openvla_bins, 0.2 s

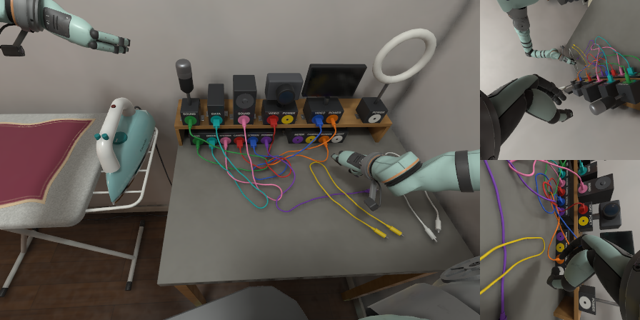R 302 20 653, 32 24 92, -69 -61 39, 10, tips 15 23 91, 14 55 91, 5 36 62. L -244 -232 457, 43 -23 87, -84 -44 31, 20, tips 13 -23 105, 18 -55 105, 4 -56 105. Base. Head -19 46. Camera 606, 3 -61 -79

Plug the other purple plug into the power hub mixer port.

161 142 127 132 150 154 32 128 128 128 128 128 128 128 128 128 128 128 128 128 128 128 64 128 128 128 128 128 128 128 128 128 128 128 128 128 128
